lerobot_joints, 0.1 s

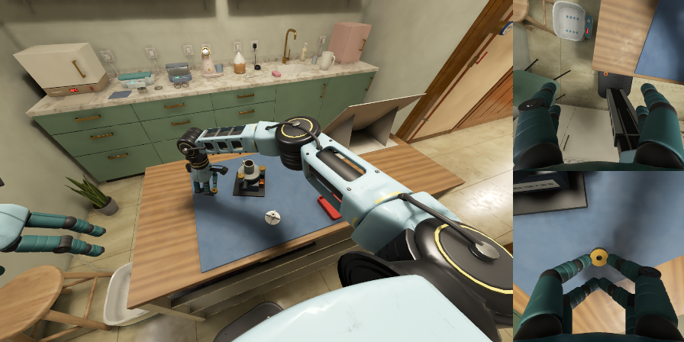R joints 87 11 -105 59 -84 76 84, 566 -66 59, -1 -1 -100, -80 60 0, 17, tips 18 -16 130, 19 18 131, -19 6 127, -19 -6 127. L joints 129 63 -103 126 -63 98 -27, 352 214 295, 0 0 -100, 0 -100 0, 112, tips 19 66 131, 19 -66 131, -19 -66 131, -19 66 131. Torso joints 745. Base. Head -28 47. Camera 125 -36 585, 60 -33 -73, -47 -88 0
{"right_j1.pos": 87.5, "right_j2.pos": 11.4, "right_j3.pos": -104.9, "right_j4.pos": 58.9, "right_j5.pos": -84.1, "right_j6.pos": 76.0, "right_j7.pos": 83.7, "right_grip.pos": 15, "right_thumb_x.pos": 18.3, "right_thumb_y.pos": -15.5, "right_thumb_z.pos": 130.4, "right_index_x.pos": 18.6, "right_index_y.pos": 18.0, "right_index_z.pos": 130.7, "right_middle_x.pos": -18.6, "right_middle_y.pos": 6.3, "right_middle_z.pos": 126.9, "right_ring_x.pos": -18.6, "right_ring_y.pos": -5.7, "right_ring_z.pos": 126.9, "left_j1.pos": 129.1, "left_j2.pos": 63.0, "left_j3.pos": -102.7, "left_j4.pos": 125.9, "left_j5.pos": -62.9, "left_j6.pos": 97.9, "left_j7.pos": -27.1, "left_grip.pos": 100, "left_thumb_x.pos": 18.6, "left_thumb_y.pos": 66.1, "left_thumb_z.pos": 131.0, "left_index_x.pos": 18.6, "left_index_y.pos": -66.1, "left_index_z.pos": 131.1, "left_middle_x.pos": -18.6, "left_middle_y.pos": -66.1, "left_middle_z.pos": 131.1, "left_ring_x.pos": -18.6, "left_ring_y.pos": 66.1, "left_ring_z.pos": 131.0, "t1.pos": 745.1, "forward.pos": 0.0, "left.pos": 0.0, "turn_left.pos": 0.0, "pan.pos": -28.3, "tilt.pos": 46.5}

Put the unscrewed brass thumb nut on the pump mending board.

{"right_j1.pos": 84.7, "right_j2.pos": 10.1, "right_j3.pos": -105.7, "right_j4.pos": 56.5, "right_j5.pos": -85.2, "right_j6.pos": 73.3, "right_j7.pos": 83.1, "right_grip.pos": 3, "right_thumb_x.pos": 18.6, "right_thumb_y.pos": -4.1, "right_thumb_z.pos": 126.4, "right_index_x.pos": 17.6, "right_index_y.pos": -2.9, "right_index_z.pos": 121.7, "right_middle_x.pos": -18.6, "right_middle_y.pos": -0.4, "right_middle_z.pos": 123.8, "right_ring_x.pos": -18.6, "right_ring_y.pos": 1.0, "right_ring_z.pos": 123.8, "left_j1.pos": 129.1, "left_j2.pos": 63.1, "left_j3.pos": -102.7, "left_j4.pos": 126.0, "left_j5.pos": -62.8, "left_j6.pos": 97.9, "left_j7.pos": -27.1, "left_grip.pos": 100, "left_thumb_x.pos": 18.6, "left_thumb_y.pos": 66.1, "left_thumb_z.pos": 131.0, "left_index_x.pos": 18.6, "left_index_y.pos": -66.1, "left_index_z.pos": 131.1, "left_middle_x.pos": -18.6, "left_middle_y.pos": -66.1, "left_middle_z.pos": 131.1, "left_ring_x.pos": -18.6, "left_ring_y.pos": 66.1, "left_ring_z.pos": 131.0, "t1.pos": 745.1, "forward.pos": 0.0, "left.pos": -0.1, "turn_left.pos": 0.0, "pan.pos": -28.2, "tilt.pos": 46.5}
